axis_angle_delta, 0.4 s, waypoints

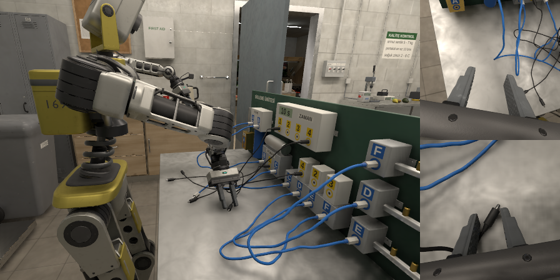R 405 -67 17, 9 -66 -74, -99 -14 0, 32. L 338 407 288, 53 -24 -81, -42 -91 0, 44. Base. Camera 197 -696 445, 20 94 -29, 98 -21 1

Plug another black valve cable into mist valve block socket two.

right rotation: -0.04 -0.02 1.00 0.2; gripper: 0.0
left position: 0.0 0.0 0.0
